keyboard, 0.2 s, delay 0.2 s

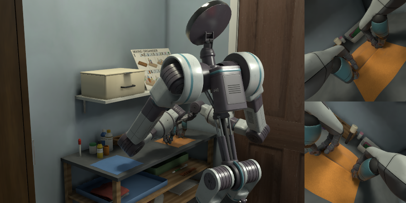R 206 697 2358, 0 100 1, -82 0 58, 0, tips 21 52 153, 30 64 155, 6 80 154. L 113 698 2238, -1 100 0, 53 1 -85, 3, tips 21 -45 152, 30 -74 154, 6 -62 154. Base. Camera 718, 0 19 98, 100 0 0

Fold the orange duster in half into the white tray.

R> middle 0 -1 0 L> f2 x3 thumb 0 -2 0 index 0 2 -1 middle 0 2 -1
